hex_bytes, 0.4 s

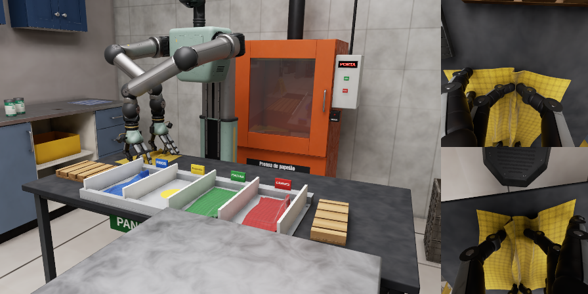R -299 446 1652, 0 100 -1, 87 -1 -49, 30, tips 0 -24 145, 23 95 136, 0 24 147, -23 99 132. L -389 452 1494, 0 100 -1, -87 0 49, 0, tips 0 11 143, 23 -77 145, 0 -6 144, -23 -78 145. Base. Camera 460, 0 25 97, 100 -1 0

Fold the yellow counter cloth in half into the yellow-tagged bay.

8007FA7DB75C8098018618007D67FE8008367D080082E7FE80080B7F2800800800800800800FF8800800800800800800800800800800800800800800800
